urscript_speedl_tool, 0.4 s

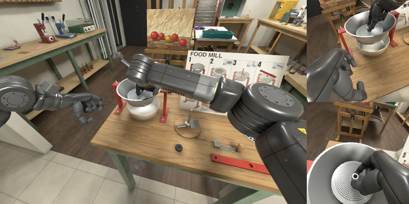R -68 325 458, -36 91 20, 50 0 86, 5, tips 15 32 124, 16 59 126, 7 45 62, -10 43 56, -22 42 51. L -221 333 309, 41 91 -11, -25 0 -97, 25, tips 16 -19 106, 16 -74 107, 6 -44 75, -10 -40 66, -21 -39 60. Base. Camera 1277, -1 65 76, 100 2 0

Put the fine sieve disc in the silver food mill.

speedl(in_tool([-0.007, 0.000, 0.008, 0.00, 0.00, 0.00]), a=5) # right
rq_move(255) # right
set_thumb([0.000, 0.000, 0.000]) # right
set_index([0.000, 0.000, 0.000]) # right
set_middle([0.000, 0.000, 0.000]) # right
set_ring([0.000, 0.000, 0.000]) # right
set_little([0.000, 0.000, 0.000]) # right
speedl(in_tool([0.000, 0.000, 0.000, 0.00, 0.00, 0.00]), a=5) # left
rq_move(190) # left
set_thumb([0.000, 0.000, 0.000]) # left
set_index([0.000, 0.000, 0.000]) # left
set_middle([0.000, 0.000, 0.000]) # left
set_ring([0.000, 0.000, 0.000]) # left
set_little([0.000, 0.000, 0.000]) # left
set_base([0.000, 0.000, 0.000])
